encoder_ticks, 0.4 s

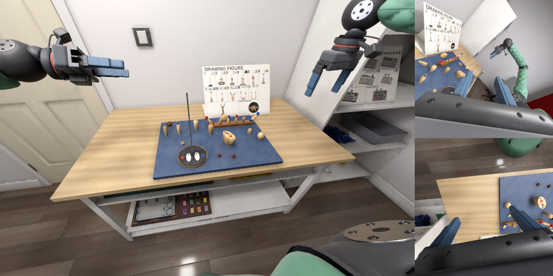R joints 22 116 -10 122 118 -89 25, 491 -554 290, 0 0 -100, 0 100 0, 110. L joints 104 62 -89 123 -15 33 -27, 614 77 375, -1 -99 -15, -81 -7 58, 49. Torso joints 457. Camera 138 -26 486, 73 -22 -65, -29 -96 0
2301,3365,1939,3439,3387,1037,2330,110,3234,2755,1032,3451,1873,2420,1743,49,457

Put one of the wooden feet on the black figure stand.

2301,3365,1938,3439,3387,1037,2330,110,3225,2748,1058,3424,1667,2641,1680,49,457
